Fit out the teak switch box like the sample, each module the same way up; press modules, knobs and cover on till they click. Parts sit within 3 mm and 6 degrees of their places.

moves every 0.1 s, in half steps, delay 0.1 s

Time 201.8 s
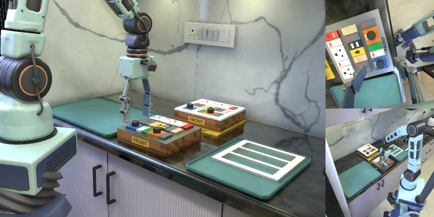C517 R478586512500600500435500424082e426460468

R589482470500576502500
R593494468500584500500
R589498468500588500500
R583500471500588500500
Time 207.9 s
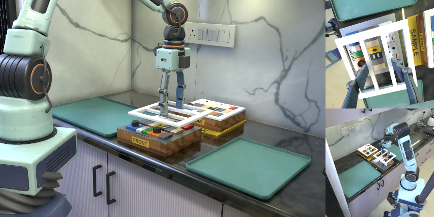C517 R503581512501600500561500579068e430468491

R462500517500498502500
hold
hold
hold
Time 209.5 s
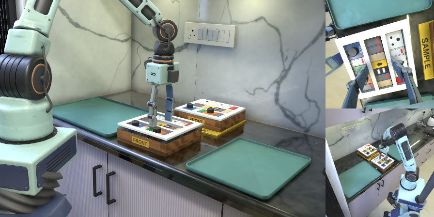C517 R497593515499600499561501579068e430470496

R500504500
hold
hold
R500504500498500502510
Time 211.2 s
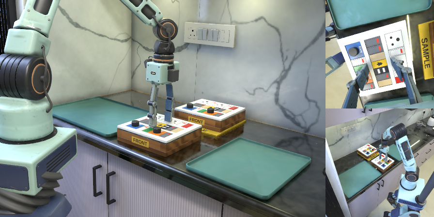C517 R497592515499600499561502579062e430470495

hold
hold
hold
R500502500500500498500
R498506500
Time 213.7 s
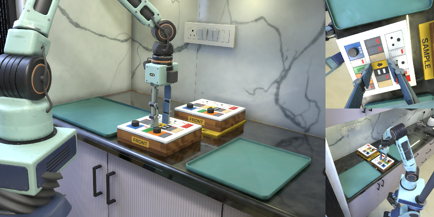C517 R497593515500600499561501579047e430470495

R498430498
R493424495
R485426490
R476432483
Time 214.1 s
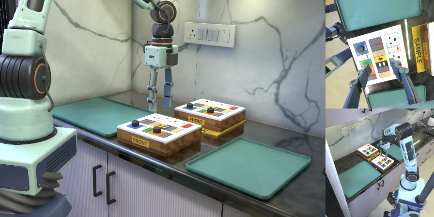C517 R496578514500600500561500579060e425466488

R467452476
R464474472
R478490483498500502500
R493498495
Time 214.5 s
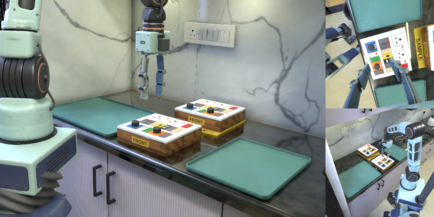C517 R489568510500600500561500579060e420460472

hold
hold
hold
hold
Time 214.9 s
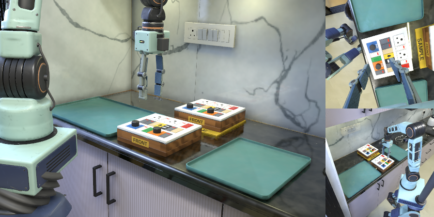C517 R489568509499600499561501579060e420460472

hold
hold
hold
hold
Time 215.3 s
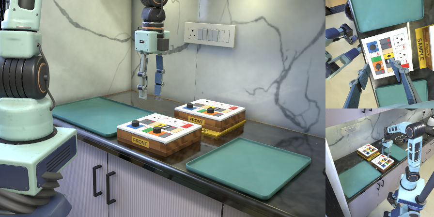C517 R489568509499600499561501579060e420460472

hold
hold
hold
hold
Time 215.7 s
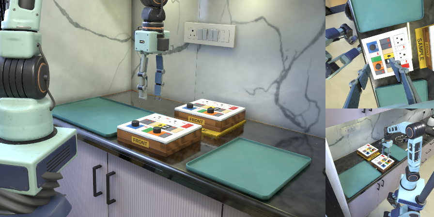C517 R489568509499600499561501579060e420460472

done
